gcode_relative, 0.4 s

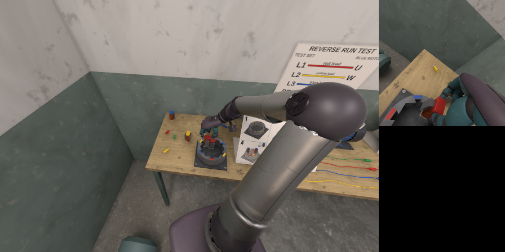R 454 -83 167, 1 0 -100, 41 91 0, 16, tips 15 25 125, 15 67 125, 7 45 62, -10 42 56, -22 42 51. Camera 20 132 735, 67 -18 -72, -26 -97 0

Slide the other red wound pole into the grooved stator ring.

G91 G1 X-28.0 Y-9.1 Z-13.7 A0.0 B0.1 C0.7 S0.7
